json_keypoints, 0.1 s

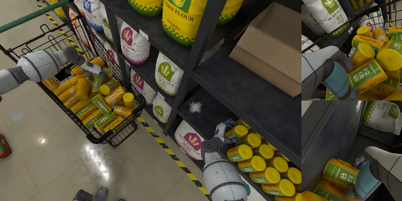R 795 -579 788, 43 -87 -25, 89 45 -4, 53, tips 20 21 153, 30 95 154, 6 95 154. L 764 378 748, -4 1 -100, -46 89 3, 60, tips 21 -18 153, 30 -98 154, 6 -98 154. Base. Camera 349 -226 1675, 42 19 -89, 44 -90 2
{"right": {"points": [743.9, -474.3, 818.2, 762.9, -595.0, 789.7, 827.8, -562.2, 787.0], "thumb": [20.2, 21.5, 153.0], "index": [29.6, 94.5, 154.2], "middle": [5.6, 94.8, 153.9]}, "left": {"points": [768.3, 377.1, 868.3, 745.1, 413.6, 749.4, 782.2, 342.7, 747.3], "thumb": [21.5, -17.8, 153.2], "index": [29.7, -98.1, 154.4], "middle": [6.0, -98.4, 154.0]}, "base": [0.0, 0.0, 0.000]}

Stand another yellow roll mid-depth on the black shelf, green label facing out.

{"right": {"points": [743.7, -474.9, 815.3, 769.2, -592.1, 786.4, 820.7, -566.1, 784.0], "thumb": [23.5, 40.6, 149.9], "index": [29.7, 81.5, 152.2], "middle": [5.9, 89.6, 152.8]}, "left": {"points": [768.4, 377.1, 866.8, 744.0, 415.7, 748.0, 783.3, 340.7, 745.7], "thumb": [21.5, -14.3, 153.2], "index": [29.7, -101.6, 154.4], "middle": [6.0, -101.9, 154.0]}}
